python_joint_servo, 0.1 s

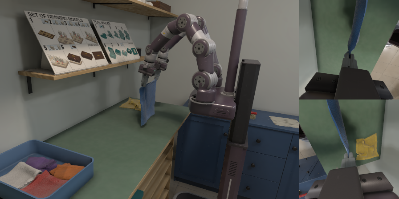R joints -3 22 -7 121 -1 32 -86, 458 -169 1157, 22 0 -98, 98 1 22, 3. L joints -18 9 22 100 -6 37 -67, 451 74 1155, 21 0 -98, -98 0 -21, 4. Torso joints 830. Base. Camera -82 1281 1463, 36 -89 -29, -92 -39 5
right.servo_j([-0.056, 0.385, -0.126, 2.109, -0.017, 0.551, -1.507])
right.gripper.move(0.003)
left.servo_j([-0.322, 0.158, 0.388, 1.752, -0.105, 0.648, -1.173])
left.gripper.move(0.004)
torso.move(0.830)
base.move(0.000, 0.000, 0.000)

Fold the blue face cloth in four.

right.servo_j([-0.058, 0.383, -0.123, 2.114, -0.021, 0.550, -1.503])
right.gripper.move(0.000)
left.servo_j([-0.321, 0.156, 0.390, 1.756, -0.102, 0.647, -1.175])
left.gripper.move(0.001)
